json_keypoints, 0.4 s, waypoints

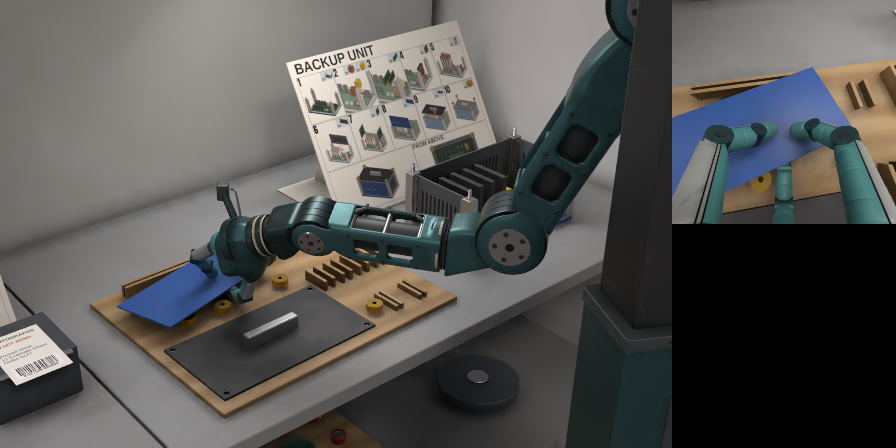R 400 479 42, 63 24 -74, -4 -94 -34, 19, tips 0 -18 149, 14 8 147, -16 9 149. Base. Camera -926 557 816, 87 -17 -46, -19 -98 -1
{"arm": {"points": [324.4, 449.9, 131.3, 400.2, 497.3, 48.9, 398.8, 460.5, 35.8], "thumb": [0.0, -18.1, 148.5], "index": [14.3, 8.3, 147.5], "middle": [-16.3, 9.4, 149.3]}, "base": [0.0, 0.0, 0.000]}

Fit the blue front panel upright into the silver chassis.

{"arm": {"points": [321.4, 448.3, 130.5, 396.8, 486.7, 44.8, 396.1, 467.9, 38.1], "thumb": [0.0, -12.2, 147.5], "index": [6.0, 4.1, 145.5], "middle": [-5.4, 3.4, 144.9]}}
